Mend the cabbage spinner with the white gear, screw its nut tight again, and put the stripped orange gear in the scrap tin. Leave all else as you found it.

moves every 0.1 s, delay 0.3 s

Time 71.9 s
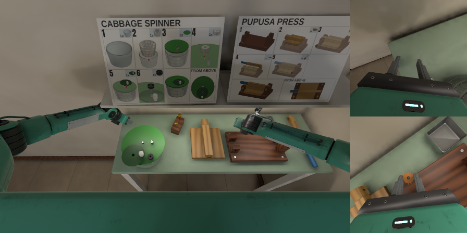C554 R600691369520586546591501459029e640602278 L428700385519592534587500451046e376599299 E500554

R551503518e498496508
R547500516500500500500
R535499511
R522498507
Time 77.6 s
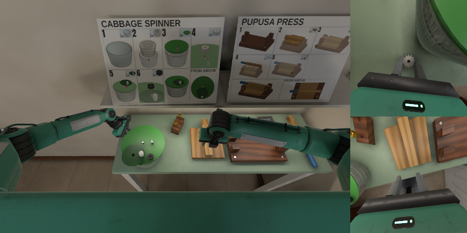C554 R537667329501600509600500491040e625605296 L438708362544590493483501401029e379606297 E500554

R463494485497498500500
R476496490
R489497495499499501500
hold
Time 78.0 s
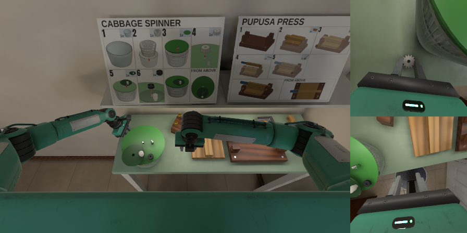C554 R513664321501600502600499497040e604612306 L438708362544590493483501401029e379606297 E500554

hold
hold
hold
hold
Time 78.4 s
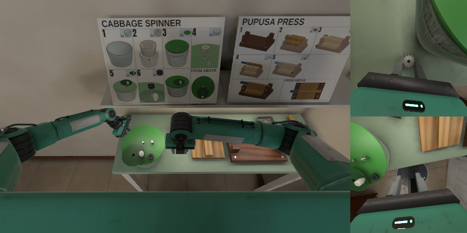C554 R506663318500600500600500498040e598614308 L438708362544590493483501401029e379606297 E500554

hold
R501500500
hold
R501499499
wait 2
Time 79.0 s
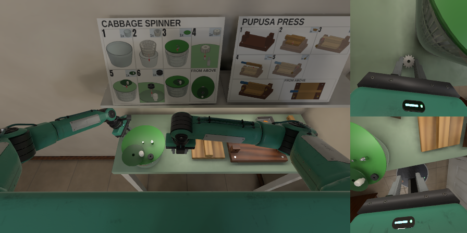C554 R506663318500600500600500498040e598614308 L438708362544590493483501401029e379606297 E500554

L497489497500499501500
L494476496500498501500
L491462493500493500500e474474492
L488454486499488500500
L487451484500485500500
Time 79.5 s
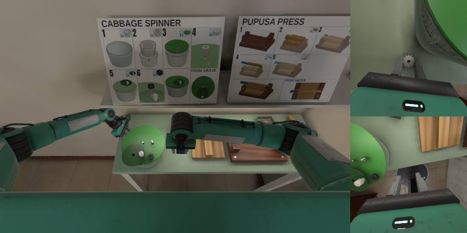C554 R507663318500600500600500498040e598614308 L437705361543590494484501401029e378605296 E500554

L489452483500482499500
L495456483500476499500
L503462484500471500500
L516474483499470501500
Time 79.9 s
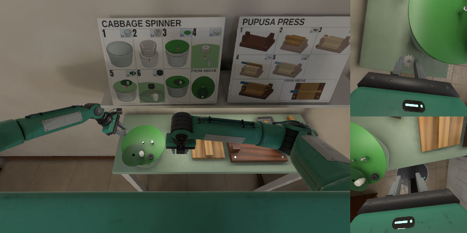C554 R507663318500600500600500498040e598614308 L432686356543590502504501400029e363592289 E500554

L528484482499470500500e497508489
L537489481500470500500e504526489
L542491479501472500500e511531497
L543491479501475500500
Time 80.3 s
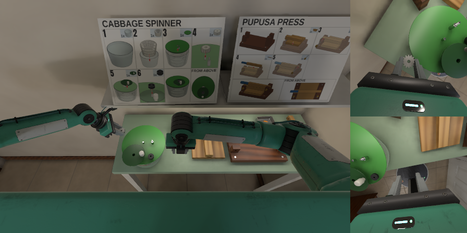C554 R507663318500600500600500498040e599614308 L435671349539590520545500411029e354583280 E500554

L543490480501478500500
L535492483500483500500
L524494488500489500500
L513497493500494500500
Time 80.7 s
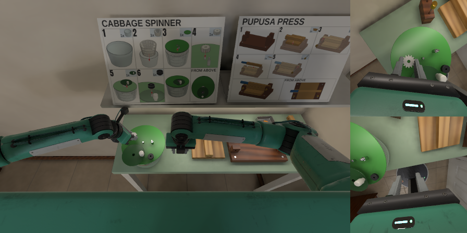C554 R507662319500600500600500498040e598614308 L453667340528590534576500436029e357595278 E500554

hold
L501499498
hold
hold
